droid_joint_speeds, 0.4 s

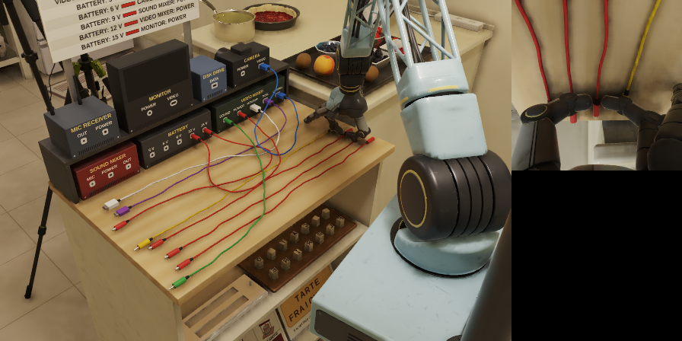R joints 44 46 -8 104 6 21 -47, 504 -551 5, 7 -17 -98, 99 -12 9, 13, tips 0 -19 157, 30 124 157, 0 18 160, -30 124 157. Torso joints 493. Camera -55 687 832, 48 -66 -59, -81 -59 0

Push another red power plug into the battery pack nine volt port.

[0.00, 0.00, 0.00, 0.00, 0.00, 0.00, 0.00, 0.97, 0.000, 0.015, -0.002, 0.000, 0.000, 0.000, 0.000, -0.014, 0.000, 0.000, 0.000, 0.000, 0.000]
